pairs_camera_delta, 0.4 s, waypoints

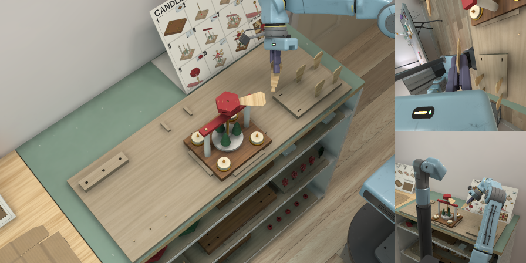R 219 -177 1510, 2 98 20, -45 -17 87, 2. Base. Camera 1400, -5 -54 -84

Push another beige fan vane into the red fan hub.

position x=-70 y=-15 z=+6 rotation rx=-30.4 ry=+3.4 rz=+9.2 grip=-2
